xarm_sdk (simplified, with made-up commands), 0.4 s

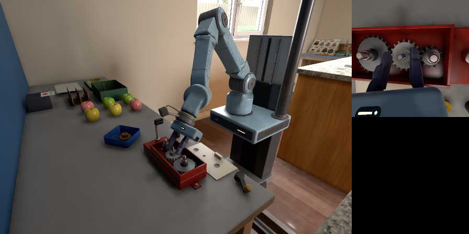R 658 209 862, 66 13 -74, 18 -98 -1, 32. Camera 934 658 1214, -50 -76 -42, -83 55 -1
arm.set_servo_cartesian([658.4, 208.7, 861.6, -179.6, -42.5, 10.1])
arm.set_gripper_position(380)

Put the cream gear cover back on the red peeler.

arm.set_servo_cartesian([592.3, 229.7, 903.4, -179.6, -42.5, 5.9])
arm.set_gripper_position(487)
